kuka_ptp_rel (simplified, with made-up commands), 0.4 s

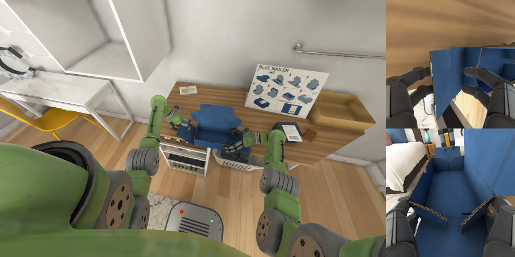R joints 14 15 39 23 102 -119 25, 561 -116 30, 0 91 -41, 100 -2 -3, 126, tips 19 -72 145, 18 75 143, -18 76 145, -18 -71 146. L joints 14 -6 74 27 67 -114 117, 566 161 59, 14 -43 -89, -3 -90 44, 44, tips 18 30 131, 18 -30 131, -18 -30 131, -18 30 131. Torso joints 706. Base. Camera 105 -32 728, 57 17 -81, 24 -97 -3

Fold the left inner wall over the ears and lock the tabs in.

R: PTP_REL {A1 -0.04, A2 0.00, A3 0.00, A4 0.01, A5 -0.04, A6 0.05, A7 0.00}
R: SET_thumb({thumb_x 0.0, thumb_y -11.6, thumb_z -4.4})
R: SET_index({index_x 0.0, index_y 9.3, index_z -4.0})
R: SET_middle({middle_x 0.0, middle_y 16.6, middle_z -3.7})
R: SET_ring({ring_x 0.0, ring_y -16.5, ring_z -5.1})
L: PTP_REL {A1 -5.92, A2 -5.81, A3 7.25, A4 4.49, A5 -6.15, A6 0.19, A7 6.68}
L: GRIP(44.4)
